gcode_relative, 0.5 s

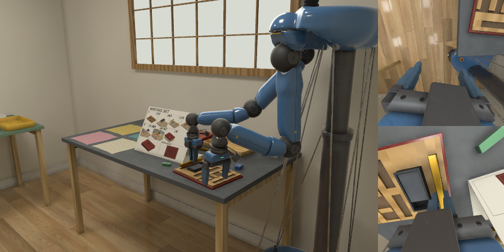R 577 29 48, -1 -1 -100, 92 -38 0, 16. L 305 377 123, 14 -8 -99, -47 -88 1, 94. Base. Camera -162 1503 654, 45 -86 -25, -89 -46 -2

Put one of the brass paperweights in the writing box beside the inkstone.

T1 G91 G1 X0.1 Y0.1 Z-3.6 A0.4 B0.1 C0.5 S0.0
